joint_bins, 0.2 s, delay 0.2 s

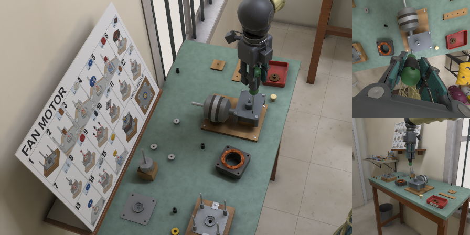R joints 90 41 96 117 -85 -95 -75, 631 -74 259, -3 2 -100, -48 -88 -1, 31. Torso joints 711. Camera 446 786 1278, 27 -53 -80, -93 -34 -9

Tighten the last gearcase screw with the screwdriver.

129 127 128 129 128 125 51 46 127
